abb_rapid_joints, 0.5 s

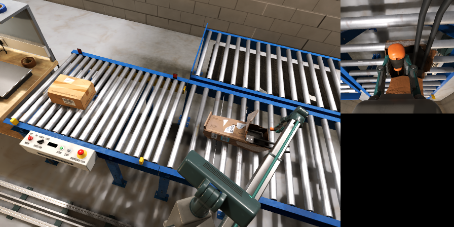R joints -34 98 284 286 8 -101 67, 868 589 962, -12 8 -99, -53 -85 0, 32. Torso joints 560. Base. Camera -236 79 2176, 22 55 -81, 96 -27 8
MoveAbsJ [-34.1,97.7,283.6,286.4,7.7,-101.1,67.4], vmax, fine, tool0;
g_MoveTo 32.1;
Set_torso [559.8];
Set_base [0.0,0.0,0.0];

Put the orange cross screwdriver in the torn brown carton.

MoveAbsJ [-35.7,94.2,278.7,281.6,11.0,-99.2,67.8], vmax, fine, tool0;
g_MoveTo 0.3;
Set_base [-0.1,0.1,0.0];
